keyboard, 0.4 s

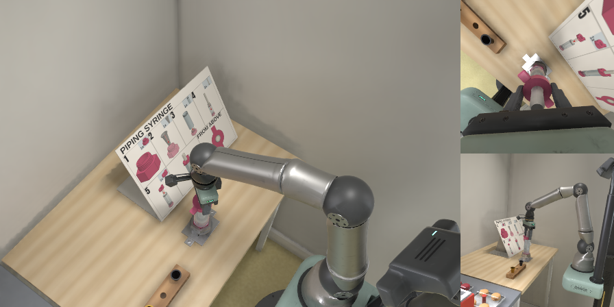R 15 1124 582, 0 100 0, -31 0 95, 55. Camera 1300, 7 83 55, 100 -8 0

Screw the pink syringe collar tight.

> z19
